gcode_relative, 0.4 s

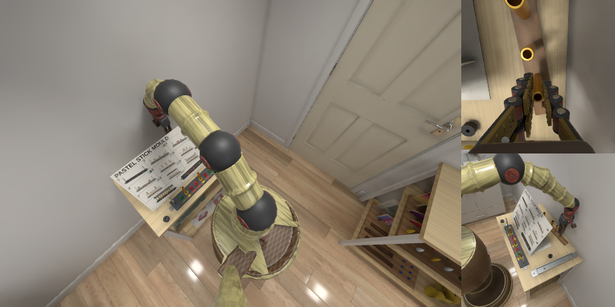R 758 -84 877, -1 0 -100, 100 1 -1, 13. Base. Camera 26 140 1755, 33 -38 -86, -75 -67 1

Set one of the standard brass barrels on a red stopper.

G91 G1 X0.2 Y-0.4 Z26.8 A0.0 B0.0 C0.0 S0.2
